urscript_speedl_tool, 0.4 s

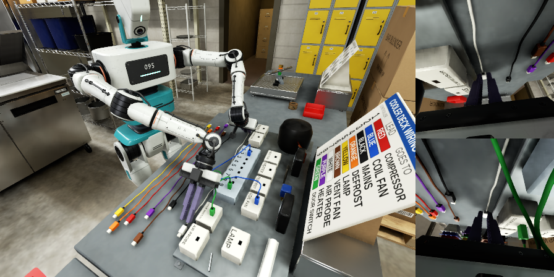R -86 568 397, -34 71 -62, 88 0 -48, 13. L 200 568 923, 33 70 63, -88 -1 47, 13. Base. Camera 599, -2 55 83, 100 3 0

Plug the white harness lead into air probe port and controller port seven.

speedl(in_tool([0.014, 0.000, 0.021, -0.01, 0.00, -0.01]), a=5) # right
rq_move(230) # right
speedl(in_tool([0.015, 0.000, 0.022, 0.00, 0.00, 0.00]), a=5) # left
rq_move(230) # left
set_base([0.000, 0.000, 0.000])
